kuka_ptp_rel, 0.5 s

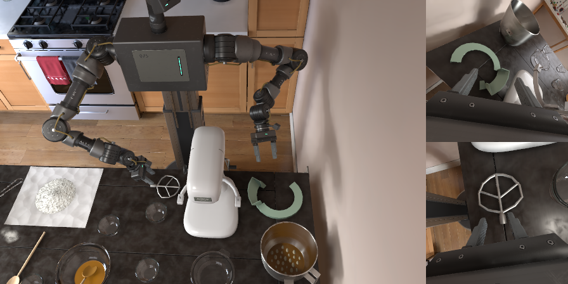R joints 61 32 -111 105 -37 -19 -122, 356 -109 77, -6 40 -91, 100 3 -5, 46. L joints -46 56 -13 133 32 -42 -113, 322 442 198, 76 15 -63, 44 -83 34, 81. Torso joints 930. Base. Camera 1289 331 1547, -61 -8 -78, -5 100 -6

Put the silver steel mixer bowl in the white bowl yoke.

R: PTP_REL {A1 0.94, A2 -4.15, A3 -1.51, A4 -0.14, A5 -6.99, A6 -7.85, A7 8.48}
L: PTP_REL {A1 22.27, A2 15.48, A3 -2.05, A4 -8.40, A5 -32.68, A6 -3.93, A7 44.09}
L: GRIP(66.3)
